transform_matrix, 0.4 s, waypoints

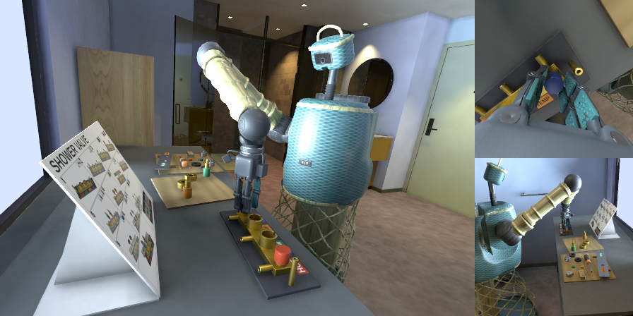R 671 37 63, -1 0 -100, -99 -11 1, 32. Base. Camera 1194 411 364, -75 -61 -25, -65 76 9
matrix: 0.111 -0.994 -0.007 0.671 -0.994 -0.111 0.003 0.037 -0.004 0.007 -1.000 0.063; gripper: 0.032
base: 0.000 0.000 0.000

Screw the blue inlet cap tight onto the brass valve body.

matrix: -0.596 -0.803 -0.003 0.671 -0.803 0.596 0.001 0.037 0.001 0.003 -1.000 0.062; gripper: 0.022
base: 0.000 0.000 0.001
